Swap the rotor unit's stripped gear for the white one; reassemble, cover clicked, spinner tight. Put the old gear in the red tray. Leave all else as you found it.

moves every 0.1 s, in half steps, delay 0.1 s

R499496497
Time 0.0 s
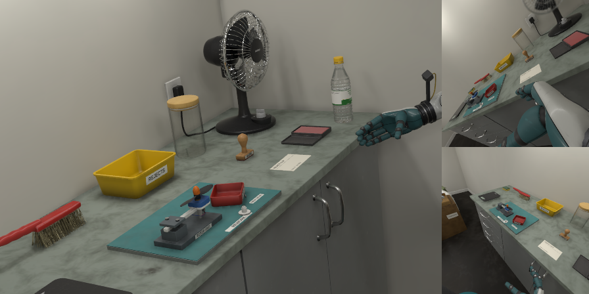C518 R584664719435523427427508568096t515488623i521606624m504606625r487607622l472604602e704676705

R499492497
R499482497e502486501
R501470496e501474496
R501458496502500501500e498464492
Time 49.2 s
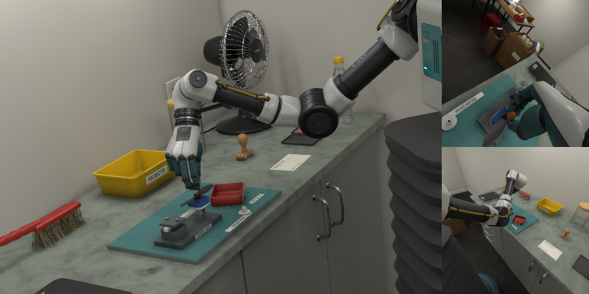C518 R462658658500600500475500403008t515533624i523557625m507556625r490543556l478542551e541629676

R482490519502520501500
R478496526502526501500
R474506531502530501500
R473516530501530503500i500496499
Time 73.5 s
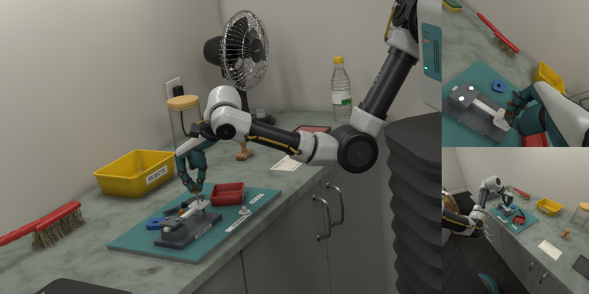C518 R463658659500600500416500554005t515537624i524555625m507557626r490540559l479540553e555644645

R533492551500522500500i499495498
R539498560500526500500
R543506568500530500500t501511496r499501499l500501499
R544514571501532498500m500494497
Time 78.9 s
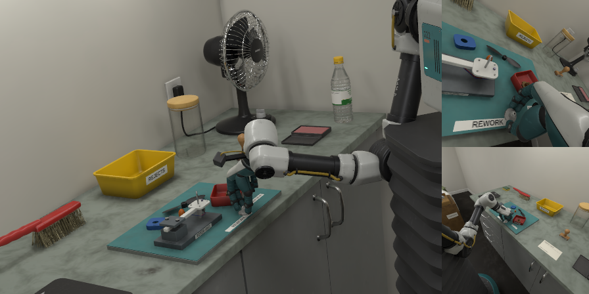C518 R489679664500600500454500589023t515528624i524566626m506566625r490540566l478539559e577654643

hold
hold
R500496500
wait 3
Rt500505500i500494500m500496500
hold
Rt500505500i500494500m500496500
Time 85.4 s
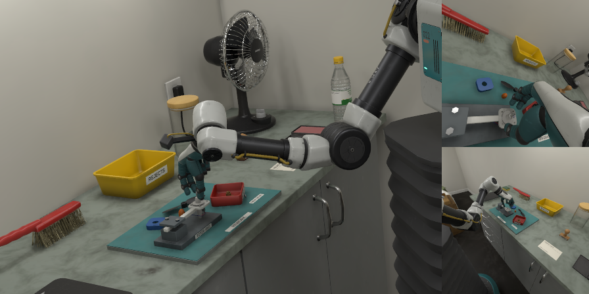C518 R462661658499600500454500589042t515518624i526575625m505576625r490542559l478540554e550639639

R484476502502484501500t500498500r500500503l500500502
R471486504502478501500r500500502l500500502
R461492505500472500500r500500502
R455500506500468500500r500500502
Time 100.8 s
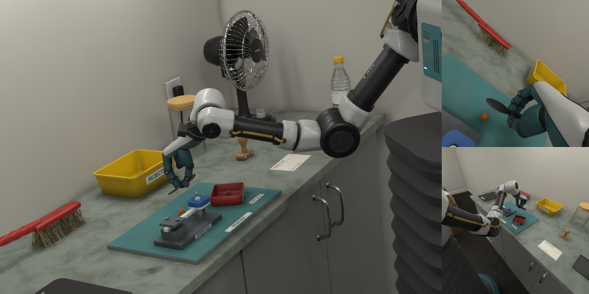C518 R452664682500600498412500547009t515536624i524558625m506560625r490541557l478541552e550640667

R514470468497464501500t499507498r499501499l500501499
R516474465497464501500
R517476463499462502500
R517480463499464502500
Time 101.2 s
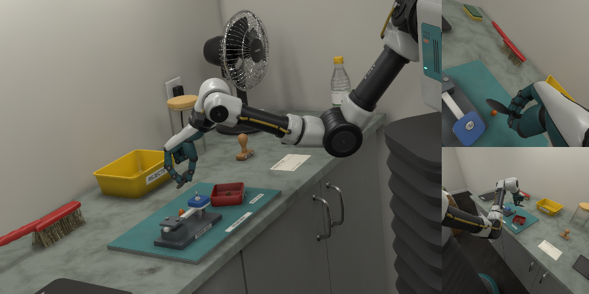C518 R455659675500600497402501520009t515535624i524558625m506560625r490542556l478542551e552641670

R517484463497464501500t500509497m500494497r500501500
R517488461497462501500t500508498i500499500m500495498
R518490459496464502500t501509497i500498499m500494497
R518492459496464502500t500507498i500498500
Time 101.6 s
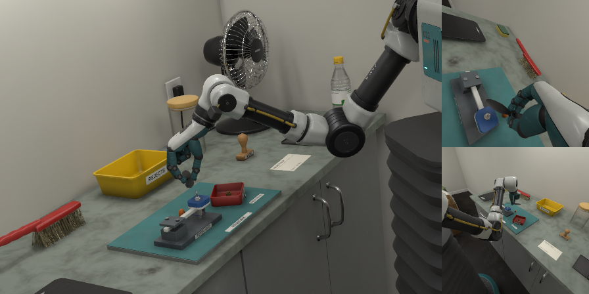C518 R458656667500600496400500492009t515536624i524559625m507560625r490543556l478542551e554642671

R517496463499466502500t500509497
R516500470499470502500t500507498
R512502475497478501500
R508504484499484502500
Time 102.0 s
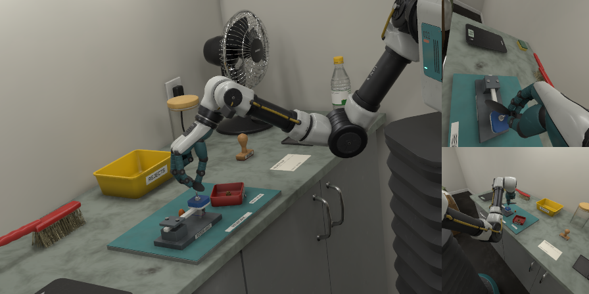C518 R461657660500600494405498469009t515536624i524558625m507560625r490543556l478542551e556643672

R507504490499488502500
R503500495
hold
hold
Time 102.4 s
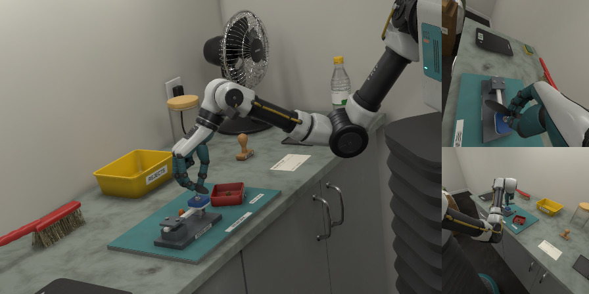C518 R462658658500600494407497462009t515535624i524558625m507560625r490543556l478542551e556643673

hold
R504498498497500501500
R507500497493500503500
R506504499
R504508501
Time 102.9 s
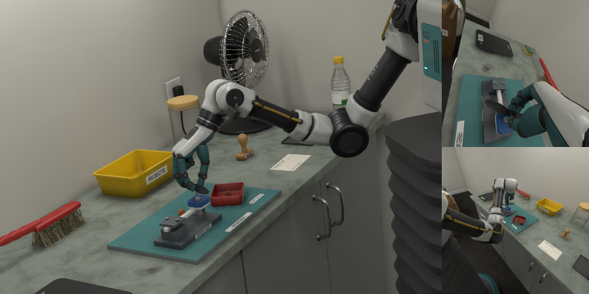C518 R462658658499600491407496463009t515535624i524558625m507560625r490543556l478542551e557643674

R503510499
R501508498
R502504497
hold
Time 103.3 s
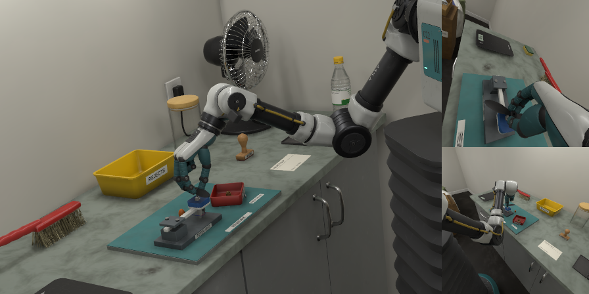C518 R462660658499600491407495463009t515535624i524558625m507560625r490543556l478542551e558644674

hold
hold
R501502498
R501508498
R504510498
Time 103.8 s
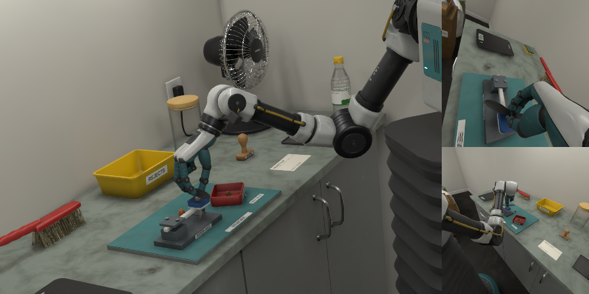C518 R462661658498600491407495463009t515535624i524558625m507560625r490543556l478542551e559644674

R502512497500502500500t501509497m499494498
R502506497500514500500t501508498i499499499m499495498
R502502497500528500500
R502498497502536501500
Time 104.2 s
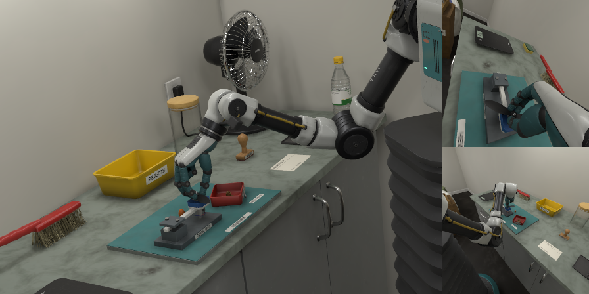C518 R463664658498600491406495467009t515535624i524558625m506560625r490543556l478542551e560645673

R502498497502536501500t501510497i500498499m500494498
R502498497500536500500t501511496i500497499
R502498497500536500500m500493497
R502498497500536500500
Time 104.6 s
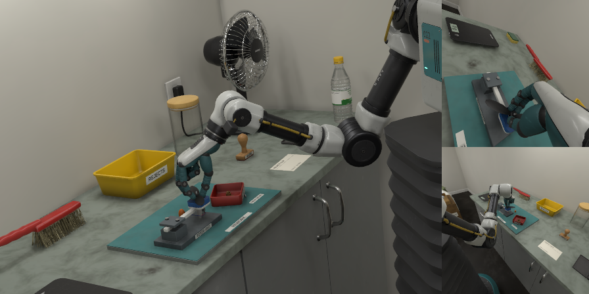C518 R463664658496600491400495493008t515536624i524558625m506560625r490543556l478542551e562648665

R502498497500536500500
R502498497500536500500
R502498497503536499500
R502498497503536499500
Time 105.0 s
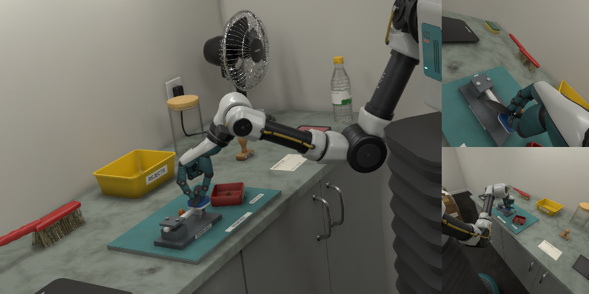C518 R463664658493599492402495520008t515536624i524558625m507560625r490543556l478542551e563649657

R502498497500536500500
R502498497500536500500
R502498497500534500500
R502498497501522498500
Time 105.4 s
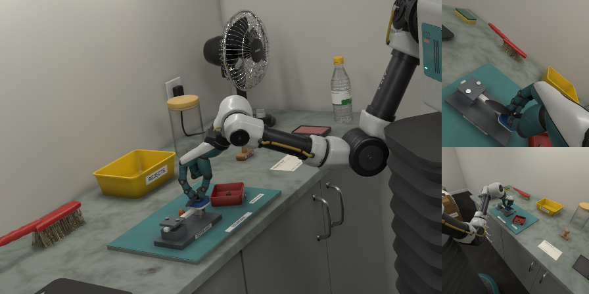C518 R462664658491600495411495545008t515536624i524558625m507560625r490543556l478542551e562648649

hold
hold
hold
R504498498500498500500t500505499i500498500m500496499
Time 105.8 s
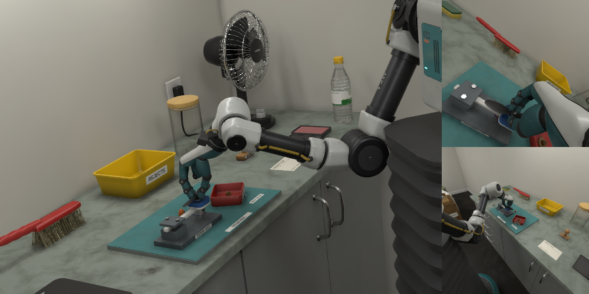C518 R462664658492600496416495554008t515536623i524558625m507560625r490543556l478542551e561648647

Rt499500500i500499500m500499500
Rt500498500i500502500m500502500
Rt500496500i500504500m500504500
R501492498500502500500t500493500i500507500m500506500r500499502l500499501
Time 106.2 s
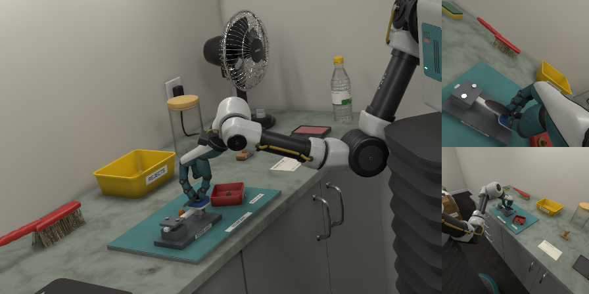C518 R463664658492600496415495553011t515535624i524559625m507562626r490543556l478542551e562648647

R501484498t500493500i500508500m500506499r500500504l501497503
R501472498i500504500m500503499r500499505l500499504
R503464499500498500500r500497505l500499503
R499468502502492501500t500499501m500499501r500497504l501499506
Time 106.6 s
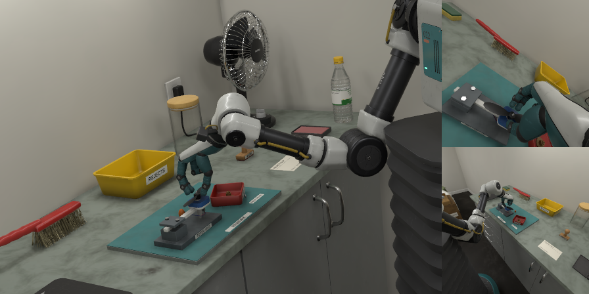C518 R463661658492600496416495554025t515528624i524567625m507568625r490542560l478540554e560647646

R496478507502484501500r500498503
R491486510503476499500r500500502
R487492515504472498500r500500502
R482496519504468498500
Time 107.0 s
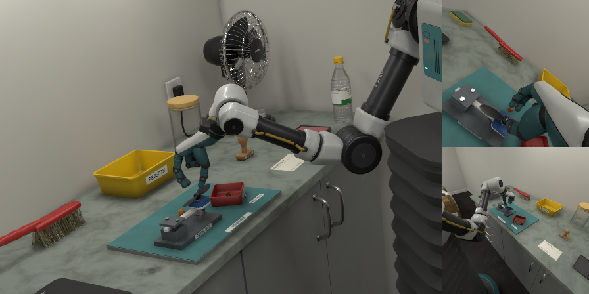C518 R461657660493600497409495541025t514527625i524566625m507567626r490540564l479539559e558646650

R481498521503466499500r500500501
R481502521503464499500
R482506519503464499500
R484508520503464499500
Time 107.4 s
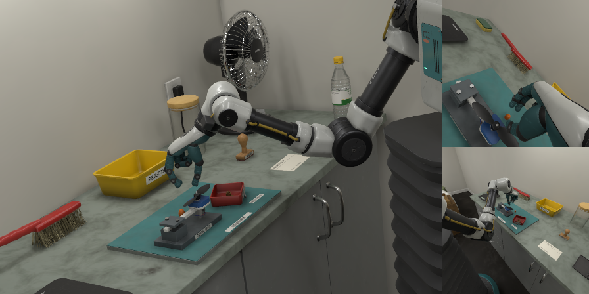C518 R456658665495600498401495516025t514527625i524566625m507567626r490540566l479539559e555645660

R485512519503464499500
R486516517503464499500
R488518514501464498500
R489520512501464498500
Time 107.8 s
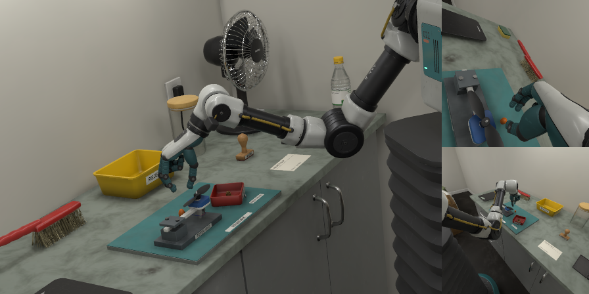C518 R452662669497600499401497489025t514527625i524566625m507567626r490540566l479539559e553642670

R491522510503464499500
R493526507503464499500
R495526504501466498500
R499522502501468498500
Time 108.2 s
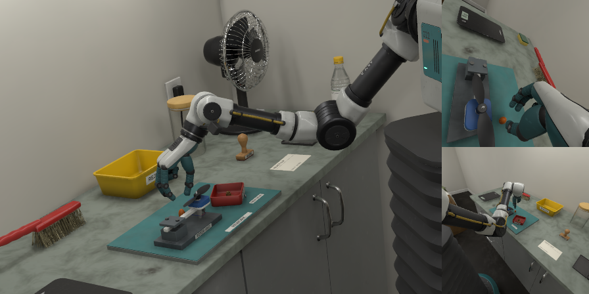C518 R450668671499600500408499462025t514527625i524566625m507567626r490540566l479539559e550638675

R502520501501472498500
R502514501500478500500
R501510498500484500500
hold
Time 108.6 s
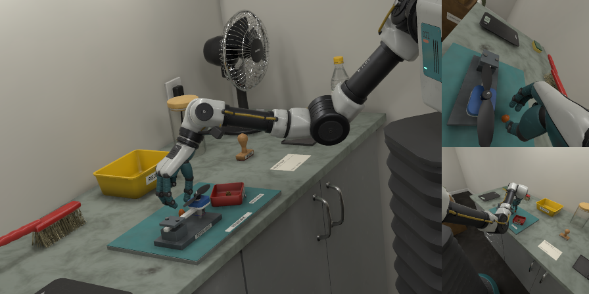C518 R450673672500600500417500444025t514527625i524566625m507567626r490540566l479539559e547635677

R502498497500498500500
hold
hold
R503504499t501501500m500499500
R506512499
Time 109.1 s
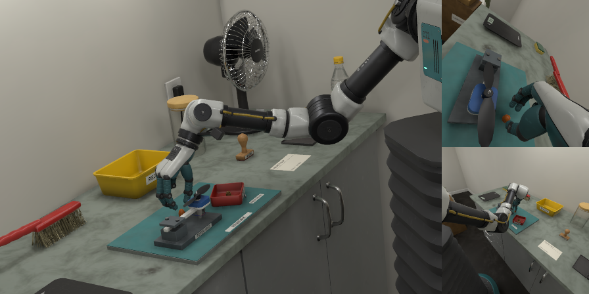C518 R450674672500600500418500443025t514527625i524566625m507567626r490540566l479539559e546634677

R506520499
R503522499
R501518498
R502510497
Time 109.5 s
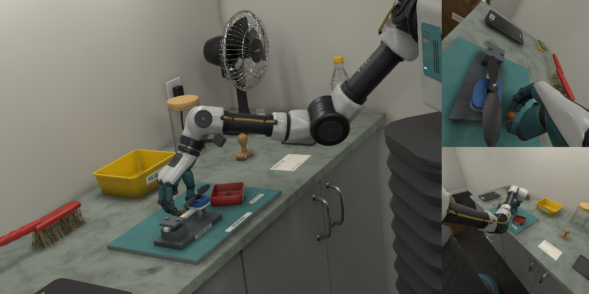C518 R450679672500600500418500443023t515528625i524566625m507566626r490540566l479539559e547635676

hold
hold
R503496499
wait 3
Rt500506500i499496501m500494500
hold
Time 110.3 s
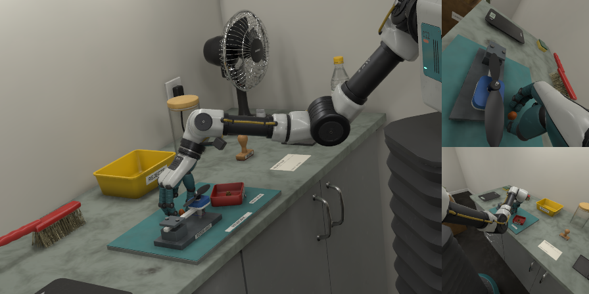C518 R450680672500600500418500443023t515528625i524566625m507566626r490540566l479539559e547635676

Rt500506500i500495500m500494500
Rt500505499i500493499m500494499
Rt500501499i500493499m500499499
hold
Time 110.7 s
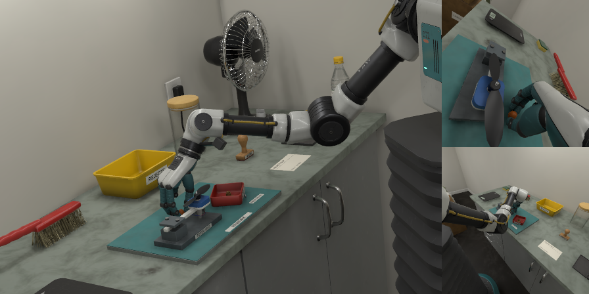C518 R450680672500600500418500443012t515533625i524561626m507560626r490540566l479539559e547635676

Ri500495500
Rt500502500i499500500m500498500
Rt500508498i499498499m499496499r500501499l500501499
Rt501511497i499498498m499494498r500500497l500500497
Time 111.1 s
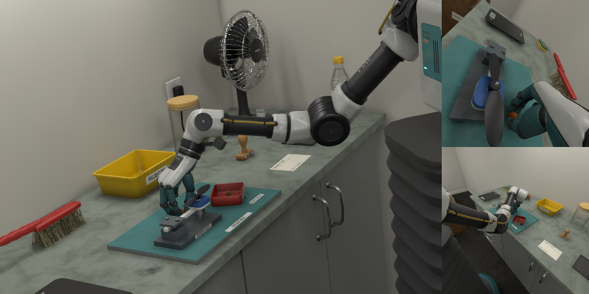C518 R450680672500600500418500443010t515532624i524556626m507560625r490540566l479539559e547635676

R502490497i500497499l501500497
R502478497t501510497i500496499r500500497l501500497
R503470499500496500500m500494498r500500497l501501497
R503468499500490500500t500509497
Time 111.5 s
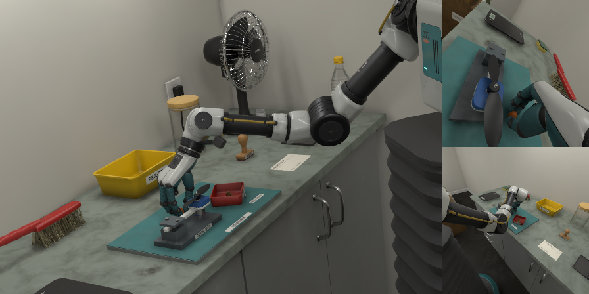C518 R450678672500600500418500443008t516535624i524556625m506559625r490540562l479539556e547635676

R505460496500484500500r500500497l500500498
R507450493500478500500t500510497i499496498m500494497r500501497l500500498
R511444488500474500500l500500498
R517440482500470500500r500501498l500501498
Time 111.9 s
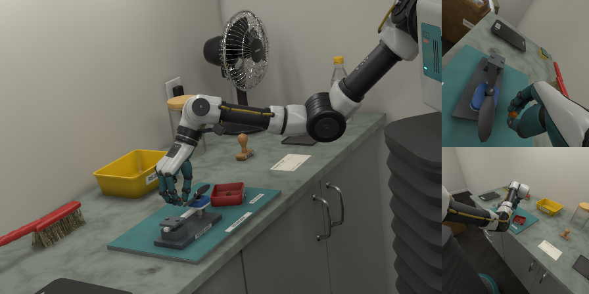C518 R451670671500600500425500434007t516535624i524555625m506559626r490540559l479540553e545633678

R525442474500468500500r500501498
R531448465500468500500t500512496i499496499m500493497l500501499
R534460460499470497500t500513496i499495499r499501499l500501499
R537474460499472497500r499502499
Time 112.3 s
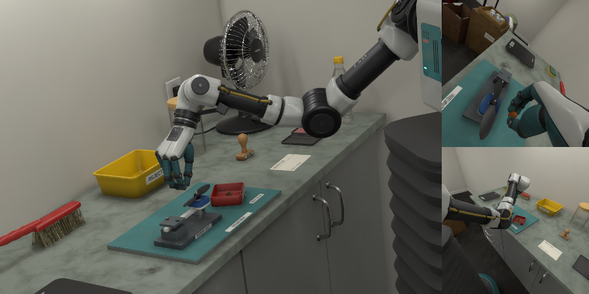C518 R455659666499600500442500418007t515535624i524555625m506559625r490541557l479541552e543630679

R532490464500476500500
R525504474500482500500t501513496
R516506484498476499500
R507502493498462499500
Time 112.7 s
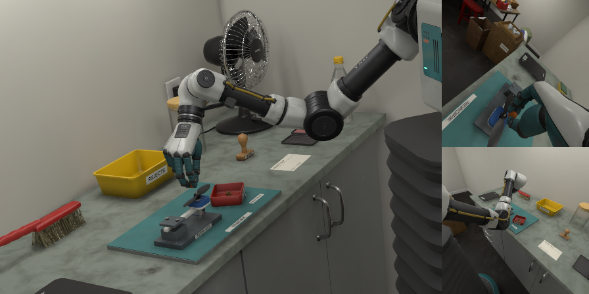C518 R461657659500600500458500409007t515535624i524555625m507559625r490543556l478541551e544632677

R502498497500444500500
R501498498500432500500
R502496497500434500500
R504494498500448500500
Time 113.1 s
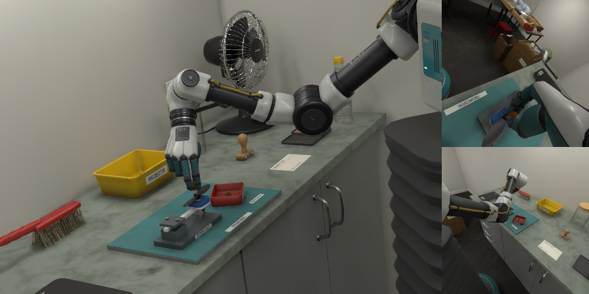C518 R462658658500600500496500400007t515535624i524555625m507559625r490543556l478541551e536625673

R504494498500466500500
hold
hold
R504496498502500501500
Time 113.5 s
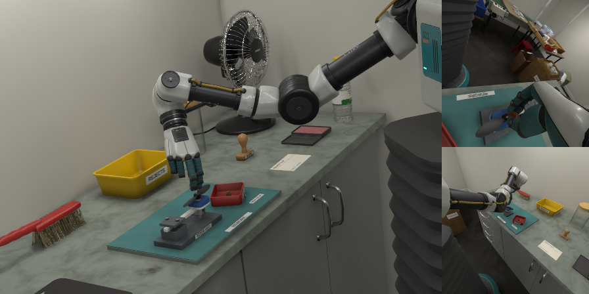C518 R462657658501600499523499403007t515535624i524555625m507559625r490543556l478541551e530617669

hold
hold
R504498501
R508500503498500499500
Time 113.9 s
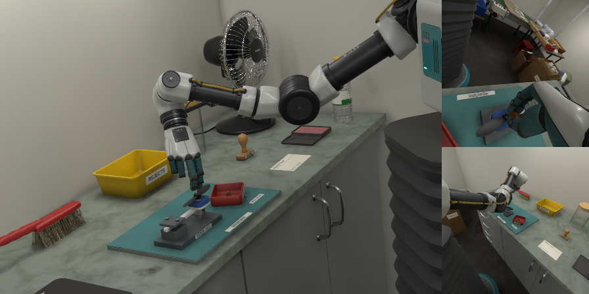C518 R462657658500600500523500403007t515535624i524555625m507559625r490543556l478541551e530617668

R506504502
R506506499
R504504498
R504504498500502500500
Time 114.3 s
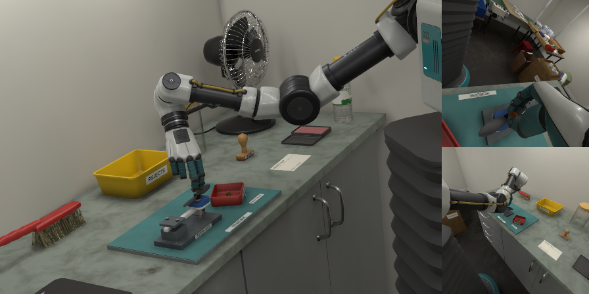C518 R463659659501600499523499403007t515535624i524555625m507559625r490543556l478541551e530618669

R502502497500512500500
R504502498500522500500
R504502498500530500500
R504500498500532500500
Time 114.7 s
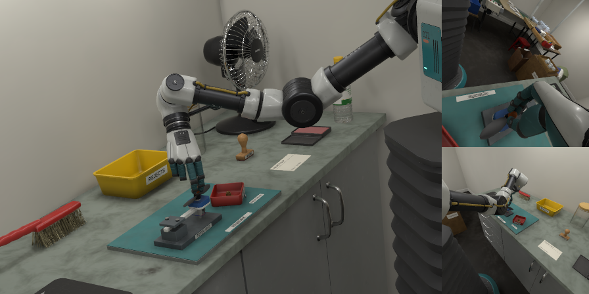C518 R463660659501600499514499401007t515535624i524554625m507559625r490543556l478541551e533621671

R502498497500522500500
R502498497
hold
hold
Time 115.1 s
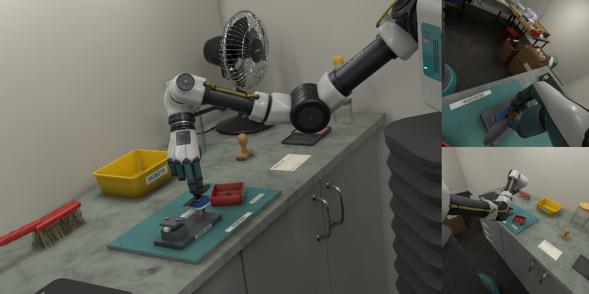C518 R463660659501600499499499400007t515535624i524554625m507559625r490543556l478541551e536625673

R502496494502514501500t502515495i498495498m499491496
R502494494502528501500t502516495
R501494496501542503500
R501496496499556502500
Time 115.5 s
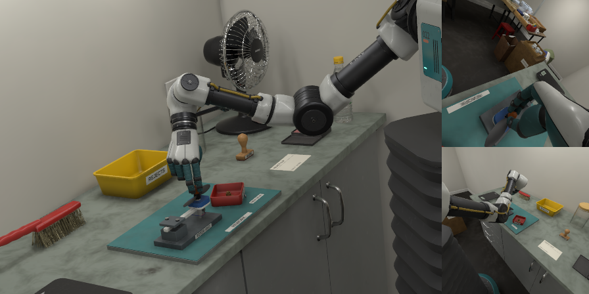C518 R463660658501600500489500401007t516535624i523554625m507558625r490543556l478541551e539627674

R501496496500578500500
R501496496500600500500
R501496496501608503500
R501496496501608503500
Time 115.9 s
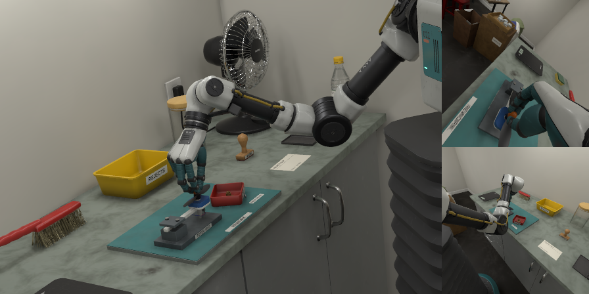C518 R463660658501600500437501423007t516535624i523555625m506558625r490543556l478541551e550638676

R501496496500606500500
R501496498500604500500
R501496498502606501500
R503496499503608499500
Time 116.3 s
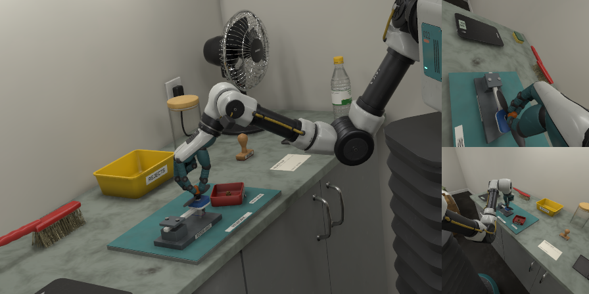C518 R462660658500600499400500492007t516535624i523555625m506559625r490543556l478541551e558646661

R503496499503610499500
R503498499503610499500t500515495i499493497
R504498498503612499500
R504496498501610498500
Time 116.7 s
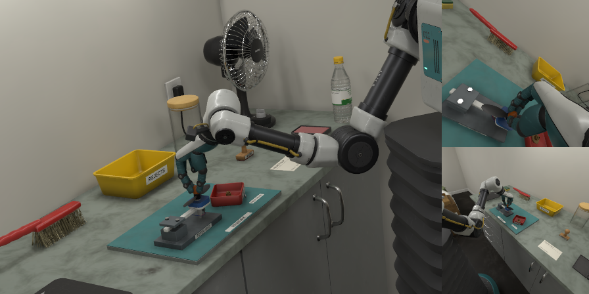C518 R462660658500600499426500567006t516536624i523555625m506559625r490543556l478541551e554643643

R506496499501610498500
R506496499501606498500
R506496499501588498500
R507496497501568498500
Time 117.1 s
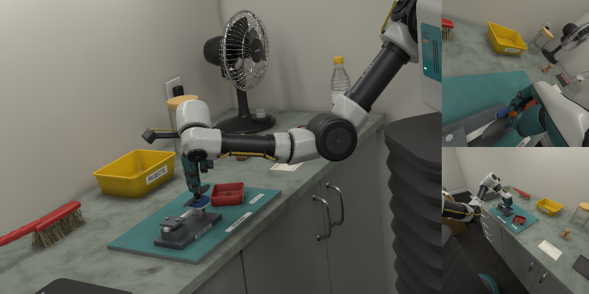C518 R462660658499600500498500600006t516536624i524555625m507559626r490543556l478541551e541630637

R508496498499538497500
R508496498499514497500
hold
hold
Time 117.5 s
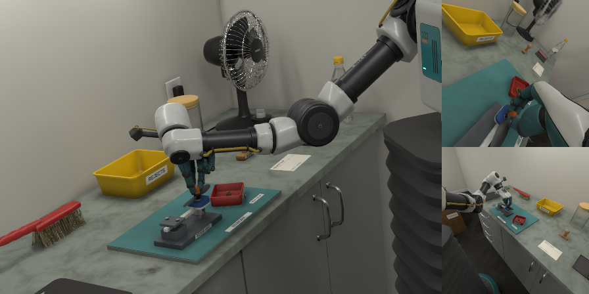C518 R462660658500600500531500595006t516536624i524555625m507559625r490543556l478541551e534622637

R507496497498498499500t499511496i498494498m499492497
R507496497498496499500t500504499i499498499m500497499
Rt500499500i500501500m500501500
R508496498500492500500t500497500i500503500m500503500
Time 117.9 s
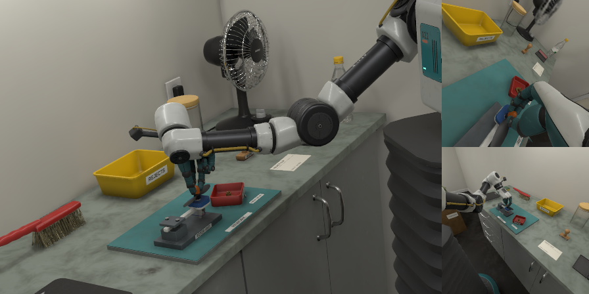C518 R462660658500600500530500595007t516535624i524556625m506559626r490543556l478541551e534622637

R506498499500474500500t499495500i500505500m500505500
R506498499500452500500t498492500i500509500m500507500r500499502l500499501
R503498499500428500500t498494500i500510500r500498506l501498505
R501498498500410500500t499497500i500506500m500503500r500499505l500499504
